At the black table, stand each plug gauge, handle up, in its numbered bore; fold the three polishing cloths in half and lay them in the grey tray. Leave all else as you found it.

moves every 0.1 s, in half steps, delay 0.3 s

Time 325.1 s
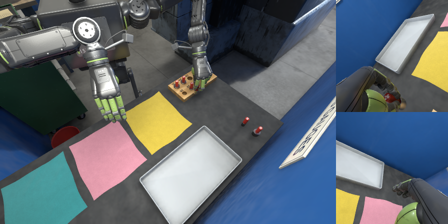C556 R457609330500600500533500406096t515488623i521606624m504606625r487607622l472604602e377563324 L531643383502600497480504598004t515463624i524448625m505439625r490457556l478458551e532570477

L477548521
L492546508
L498532500
L498518500
L496506502
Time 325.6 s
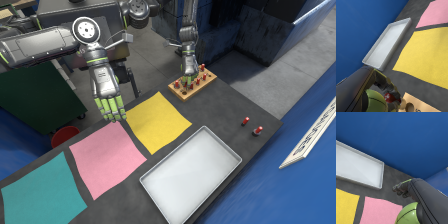C556 R457609330500600500533500406096t515488623i521606624m504606625r487607622l472604602e378563324 L521652394501600496491504600004t515463624i524448625m505439625r490457556l478458551e525565485

L496500502
hold
hold
Lt501483494i498505498m500513494
hold
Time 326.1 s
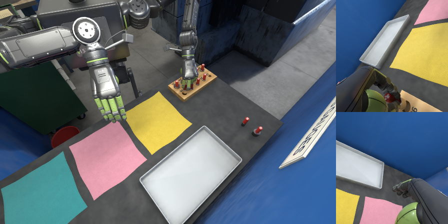C556 R457609330500600500533500406096t515488623i521606624m504606625r487607622l472604602e377563324 L521656394501600496491504600004t515463624i524448625m505439625r490457556l478458551e527569484

L496500502
L496504504
L496504504
L496504506498500500500
L494504506
L496502504
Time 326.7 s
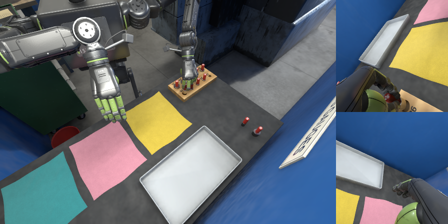C556 R457609330500600500533500406096t515488623i521606624m504606625r487607622l472604602e377563324 L521657394501600496491504600005t515463624i524448625m505439625r490457556l478458551e527570484

L496500502
L496500500
L496500500
L498500502
L498500502t500483493i499504498m501513493
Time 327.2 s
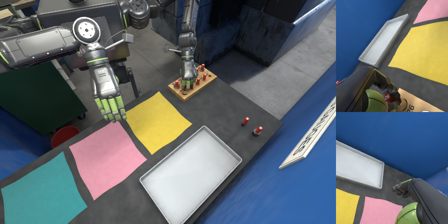C556 R457609330500600500533500406096t515488623i521606624m504606625r487607622l472604602e377563324 L520658395501600496491505599005t515463624i524448625m505439625r490457556l478458551e526571485

L496500502
L496500502
L498500500
L498502500
hold
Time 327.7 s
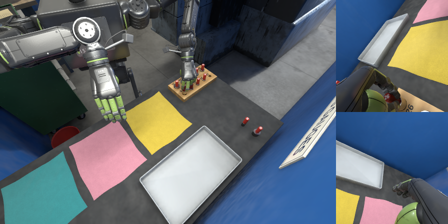C556 R457609330500600500533500406096t515488623i521606624m504606625r487607622l472604602e377563324 L520659395501600496491504599005t515463624i524448625m507438625r490457556l478458551e527571484

L498502502
L498502502
L496504500
L496504500
L498504502
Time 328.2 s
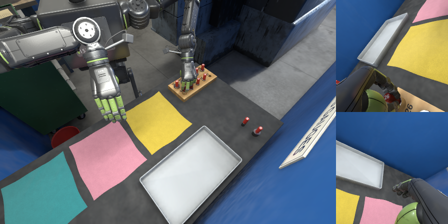C556 R457609330500600500533500406096t515488623i521606624m504606625r487607622l472604602e377563324 L520660395500600496491504599005t514463624i524448624m507438625r490457556l478458551e527572484

L498504502
L498504502t502484494i499503499
L496504502
L496502500
L498500500m498515493
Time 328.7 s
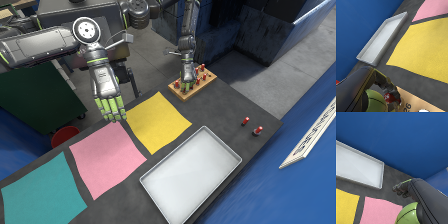C556 R457609330500600500533500406096t515488623i521606624m504606625r487607622l472604602e377563324 L520662395501600496491505599005t514463624i524448624m507438625r490457556l478458551e528574484

L498500502
L496500502
L496500502
L498502502
L498502500
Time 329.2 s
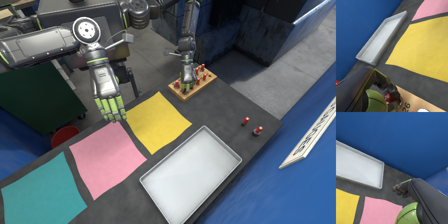C556 R457609330500600500533500406096t515488623i521606624m504606625r487607622l472604602e377563324 L520663395501600495491505599005t515463624i524447625m505439625r490457556l478458551e528574484

hold
L498498502
hold
hold
hold
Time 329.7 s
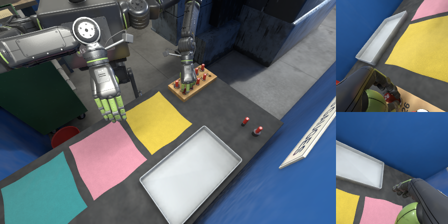C556 R457609330500600500533500406096t515488623i521606624m504606625r487607622l472604602e377563324 L520664395501600495491505599004t516463624i524447625m504439624r490457556l478458551e528575483

hold
Lt499484494m501514493
Lt499485495
Lt500493498i499502500m501507497
Lt501500500i500499500m499500500
Lt500502500i500497500m499498500
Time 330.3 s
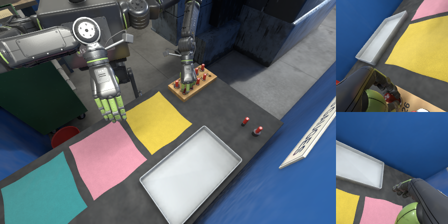C556 R457609330500600500533500406096t515488623i521606624m504606625r487607622l472604602e378563324 L520664395501600495491505599005t516463624i524447625m505439624r490457556l478458551e528575483

Lt500504500i500495500m499496500
Lt500513500i500484500m500488500r500502502l500501502
Lt499515500i500479500m501483500r500503504l501502503
Lm502490500r500502507l501502506
Li500493500m502500500l500500504
